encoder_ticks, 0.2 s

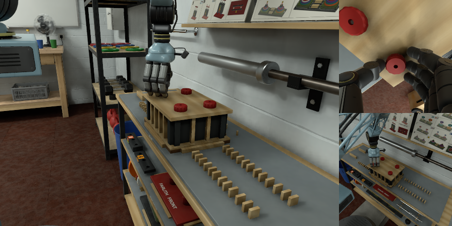R joints 33 46 49 125 -61 38 -159, 592 47 159, -1 1 -100, -77 -63 0, 40, tips 0 -32 176, 30 30 178, 0 31 178, -30 30 178. Torso joints 585. Camera 180 -800 389, 44 83 -33, 88 -47 1
2424,2573,2603,3465,1350,2485,240,40,0,-32,176,30,30,178,0,31,178,-30,30,178,585

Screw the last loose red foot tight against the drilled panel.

2424,2574,2604,3465,1350,2485,238,22,0,-18,172,30,22,176,0,23,176,-30,24,176,585
